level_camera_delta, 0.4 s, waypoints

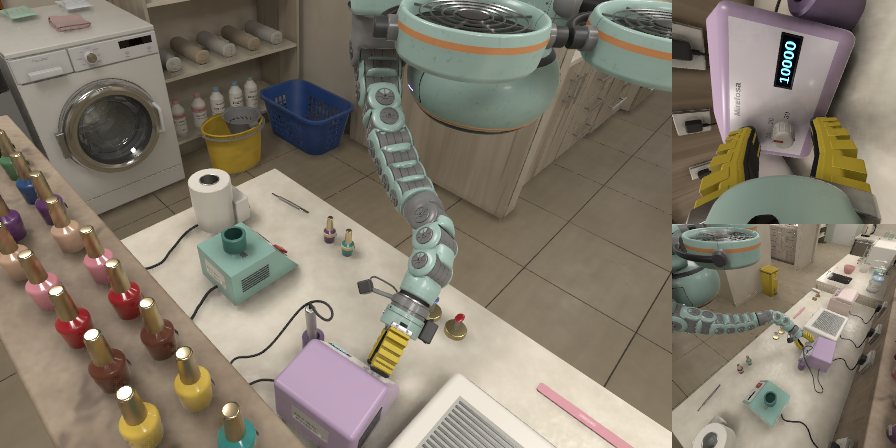R 104 669 419, -47 58 -67, 4 77 64, 53. Camera 732, 3 65 76, 100 -5 0

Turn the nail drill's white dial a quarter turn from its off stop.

R508488511500500500499
